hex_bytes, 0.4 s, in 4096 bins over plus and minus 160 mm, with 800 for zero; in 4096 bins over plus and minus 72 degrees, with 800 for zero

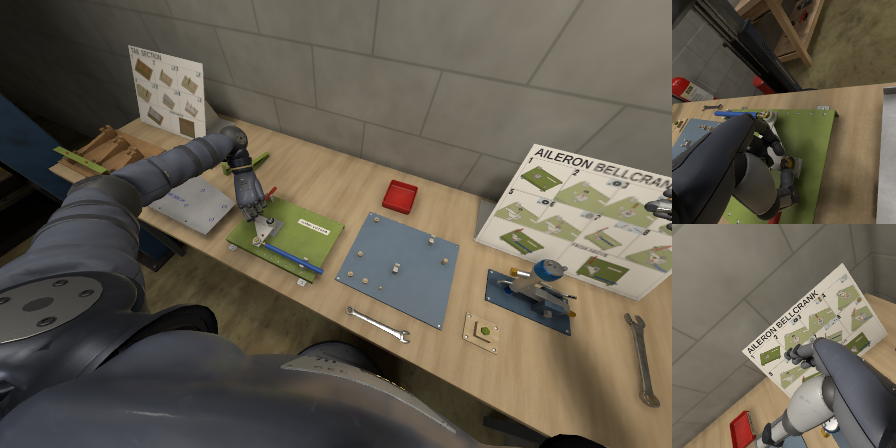R 486 254 212, -49 43 76, 87 29 40, 96, tips 15 -12 123, 21 106 124, 4 106 125, -13 107 122, -28 104 102. L -264 570 427, 0 100 0, -28 0 96, 9, tips 18 -29 107, 18 -64 108, 7 -43 71, -10 -41 62, -22 -39 56. Base. Head 17 56. Camera 613, 0 83 56, 100 0 0

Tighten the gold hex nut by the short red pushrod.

8008008008008008000008008008008008008008008008008008008008008008008018248017F68042E6E8780080080080080080080080A81380080381980580D811800800800800800
